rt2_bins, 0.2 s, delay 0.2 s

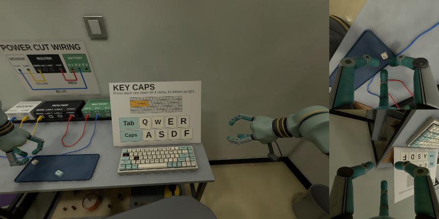R 395 -405 130, 65 27 -71, 26 80 54, 56, tips 0 -36 147, 31 18 147, -31 18 146. L 575 414 47, 0 0 -100, 49 87 0, 23, tips 0 19 133, 17 -10 133, -17 -10 133. Base. Camera 108 -25 535, 77 -22 -60, -28 -96 0

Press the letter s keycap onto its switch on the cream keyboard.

0 128 128 128 128 128 128 155 128 128 128 128 128 128 128 128 128 128 127 123 128 128 128 221 128 127 127 126 129 127 129 129 127 128 128 128
